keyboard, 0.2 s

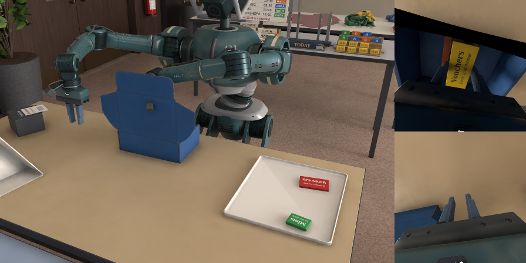R -435 576 1250, -1 100 0, -92 -1 40, 26. L -150 639 1281, -2 100 1, -91 -2 41, 51. Base. Camera 709, 0 45 89, 100 1 0

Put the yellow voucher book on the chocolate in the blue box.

L> f23 x10
